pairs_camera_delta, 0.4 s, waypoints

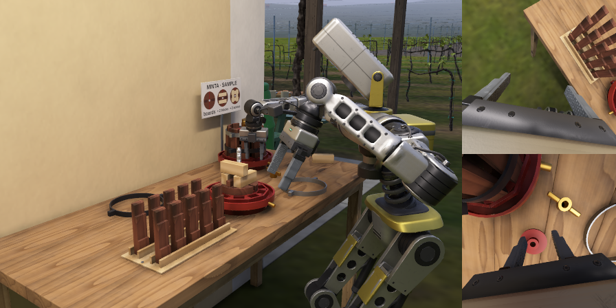R 98 8 1885, 4 93 38, 96 7 -26, 50. L 108 49 1024, -43 88 18, -12 -26 96, 110. Base. Camera 598, -1 -97 -26

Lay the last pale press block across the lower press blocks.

R: position x=-1 y=+0 z=+0 rotation rx=+0.2 ry=+0.0 rz=-0.1 | L: position x=+0 y=+0 z=+0 rotation rx=+0.0 ry=+0.0 rz=+0.1 | base forward=+0 left=+0 turn_left=-8.5
